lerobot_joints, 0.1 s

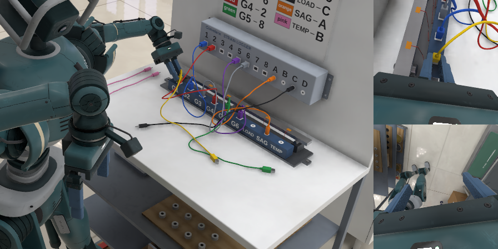R joints 7 123 20 109 -49 102 -153, 310 -368 411, 0 0 -100, 0 -100 0, 110. L joints 134 121 -124 55 115 -83 85, 220 691 69, 60 -35 -71, -51 -86 -1, 15. Torso joints 486. Base. Camera 611 -1077 1090, -16 81 -56, 97 24 8
{"right_j1.pos": 7.3, "right_j2.pos": 122.6, "right_j3.pos": 20.0, "right_j4.pos": 109.2, "right_j5.pos": -49.3, "right_j6.pos": 102.0, "right_j7.pos": -152.6, "right_grip.pos": 100, "left_j1.pos": 133.9, "left_j2.pos": 120.7, "left_j3.pos": -124.3, "left_j4.pos": 54.7, "left_j5.pos": 114.8, "left_j6.pos": -83.4, "left_j7.pos": 85.0, "left_grip.pos": 13, "t1.pos": 486.0, "forward.pos": 0.0, "left.pos": 0.0, "turn_left.pos": 0.0}

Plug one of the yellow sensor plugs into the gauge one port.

{"right_j1.pos": 6.8, "right_j2.pos": 123.2, "right_j3.pos": 20.4, "right_j4.pos": 109.0, "right_j5.pos": -49.0, "right_j6.pos": 101.8, "right_j7.pos": -152.6, "right_grip.pos": 100, "left_j1.pos": 134.7, "left_j2.pos": 120.5, "left_j3.pos": -126.1, "left_j4.pos": 54.2, "left_j5.pos": 114.4, "left_j6.pos": -82.8, "left_j7.pos": 84.8, "left_grip.pos": 0, "t1.pos": 485.2, "forward.pos": 0.1, "left.pos": -0.1, "turn_left.pos": 0.0}
